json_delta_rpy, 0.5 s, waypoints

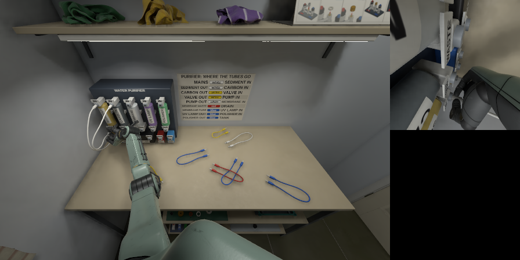R 857 -391 151, 99 1 12, 12 13 -98, 0, tips 19 43 127, 25 68 130, 8 54 76, -13 52 67. Base. Head -63 43. Camera 67 -72 758, 33 -66 -68, -89 -45 0

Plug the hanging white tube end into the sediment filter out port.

{"arm": {"position": {"x": -0.5, "y": 6.1, "z": -1.5}, "rotation": {"roll": -0.6, "pitch": -0.7, "yaw": -0.3}, "thumb": {"thumb_x": 7.6, "thumb_y": 24.9, "thumb_z": -15.2}, "index": {"index_x": 6.2, "index_y": -26.3, "index_z": -19.2}, "middle": {"middle_x": 0.0, "middle_y": 0.0, "middle_z": -0.1}, "ring": {"ring_x": 0.0, "ring_y": 0.1, "ring_z": 0.0}}, "base": {"forward": 0.2, "left": 0.0, "turn_left": -0.2}, "head": {"pan": 0.1, "tilt": 0.0}}
